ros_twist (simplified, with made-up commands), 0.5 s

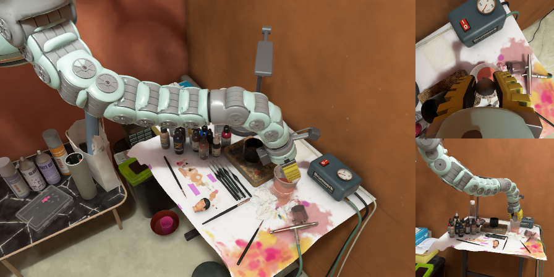R 645 350 795, 24 34 -91, 82 -57 0, 30. Camera 859 -178 1406, -50 52 -69, 71 70 0

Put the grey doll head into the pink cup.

twist: {linear: {x: 0.000, y: 0.000, z: 0.000}, angular: {x: 0.00, y: 0.00, z: 0.00}}
gripper: {position: 0.042}
